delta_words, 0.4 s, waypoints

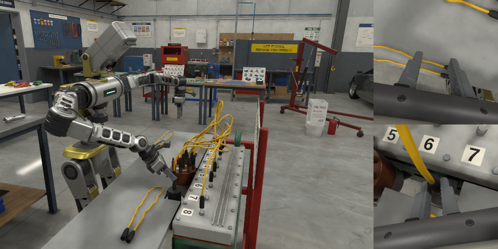R -49 522 1000, 64 75 18, 27 1 -96, 16. L -36 413 1588, 0 100 0, -16 0 -99, 41. Base. Camera 610, 0 28 96, 100 -2 0

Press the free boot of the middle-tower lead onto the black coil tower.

R left 1 down 11 near 1 tipleft 1 close 16 L right 1 tipaway 0 B500500500
